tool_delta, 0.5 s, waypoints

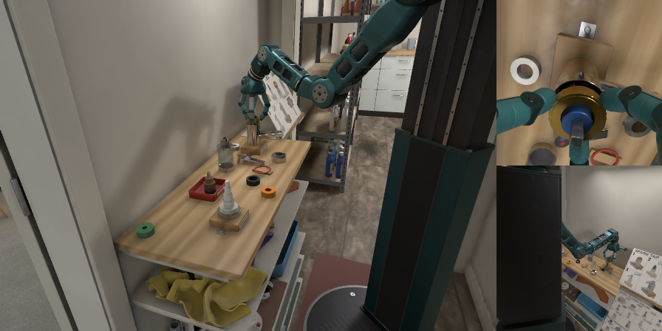R 11 347 1159, -1 100 0, 78 0 -62, 44, tips 0 -31 152, 25 14 152, -26 15 153. Base. Camera 1381, -1 43 90, 100 3 0

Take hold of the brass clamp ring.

R499498500499501420506t500497500i502501500m498501500 B500500499
